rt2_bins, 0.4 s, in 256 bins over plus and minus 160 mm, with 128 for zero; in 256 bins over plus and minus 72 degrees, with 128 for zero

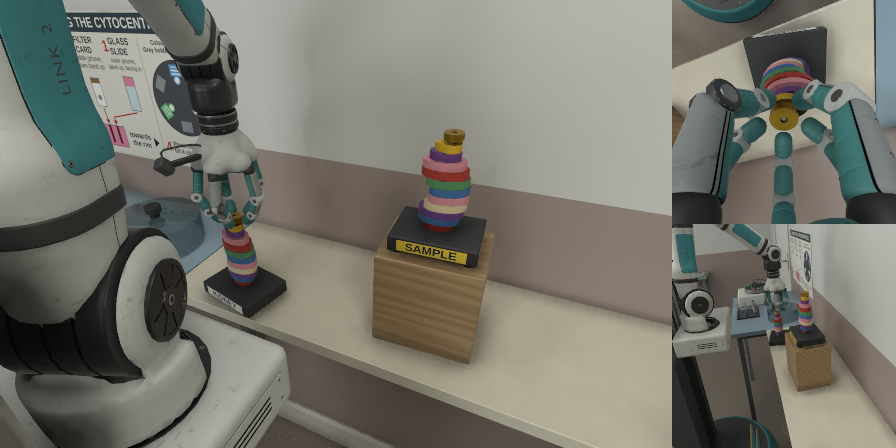R 390 146 181, 0 0 -100, 96 29 0, 34, tips 0 -25 147, 24 -8 147, 15 20 147, -15 20 146, -24 -8 146. Camera -78 -296 523, 76 40 -51, 45 -89 -3

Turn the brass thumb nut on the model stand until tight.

0 128 128 128 128 128 209 200 128 128 128 128 128 128 128 128 128 128 128 128 128 128 128
